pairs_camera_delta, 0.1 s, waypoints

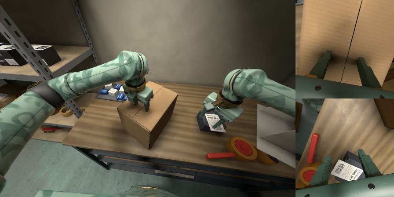R 272 96 439, -3 68 73, -58 -61 54, 55. L -30 33 453, 8 61 79, 82 41 -40, 55. Base. Head 3 45. Camera 576, 0 -71 -71

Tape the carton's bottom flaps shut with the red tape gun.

R: position x=+66 y=+68 z=-3 rotation rx=-1.3 ry=+12.3 rz=+11.5 | L: position x=+0 y=+1 z=+2 rotation rx=+0.0 ry=+0.0 rz=-0.1 | base forward=+0 left=+0 turn_left=+0.0 | head pan=-0.4 tilt=+0.0
